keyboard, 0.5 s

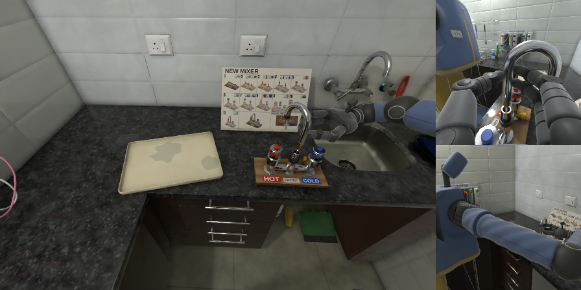R 295 392 476, -94 1 -35, -35 2 94, 15, tips 0 -20 176, 15 18 178, -15 17 178. Base. Head -6 44. Camera 619, 0 70 72, 100 1 0

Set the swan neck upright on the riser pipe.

> f23 s1 i1 x14
